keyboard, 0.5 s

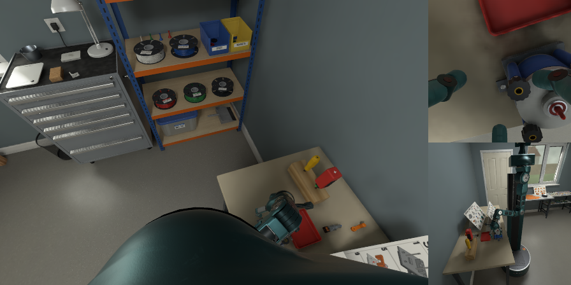R 226 766 187, 0 100 0, -50 0 -86, 79, tips 0 -48 152, 42 24 153, -41 24 153. Base. Camera 861, 0 82 57, 100 0 0

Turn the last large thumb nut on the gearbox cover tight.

> d8 f1 s14 x24 thumb 0 14 0 index -12 -7 0 middle 11 -7 0
